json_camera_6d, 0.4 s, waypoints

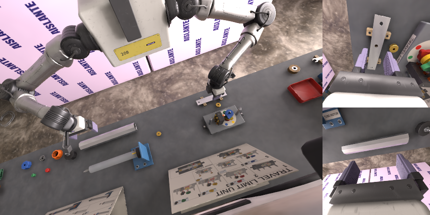R -359 114 726, 18 43 89, -94 33 2, 94. L 298 -76 871, 18 43 89, 29 84 -46, 42. Base. Camera 851, -18 -43 -89
{"right": {"position": [-0.359, 0.114, 0.726], "rotation": [0.285, 0.839, -0.464, -0.942, 0.334, 0.025], "gripper": 0.094}, "left": {"position": [0.298, -0.076, 0.871], "rotation": [0.940, -0.341, -0.024, 0.292, 0.836, -0.464], "gripper": 0.042}, "base": [0.000, 0.000, 0.000]}

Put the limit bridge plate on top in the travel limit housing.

{"right": {"position": [-0.359, 0.114, 0.725], "rotation": [0.285, 0.839, -0.465, -0.942, 0.334, 0.025], "gripper": 0.094}, "left": {"position": [0.303, -0.062, 0.904], "rotation": [0.942, -0.333, -0.028, 0.283, 0.840, -0.463], "gripper": 0.002}, "base": [0.000, 0.000, 0.000]}
